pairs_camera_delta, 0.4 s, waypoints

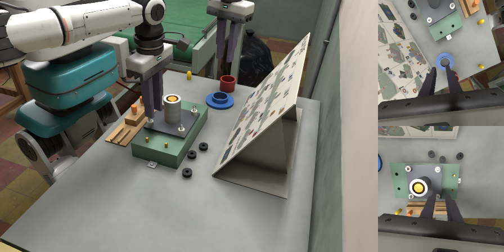R -93 -44 793, -2 79 61, -48 53 -70, 28. L 111 -217 925, -2 80 61, -75 -41 51, 28. Base. Camera 577, 2 -79 -61

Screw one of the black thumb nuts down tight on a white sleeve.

R: position x=+87 y=+132 z=-40 rotation rx=-0.1 ry=+0.0 rz=+0.1 | L: position x=+0 y=+0 z=+0 | base forward=+0 left=+0 turn_left=+0.0
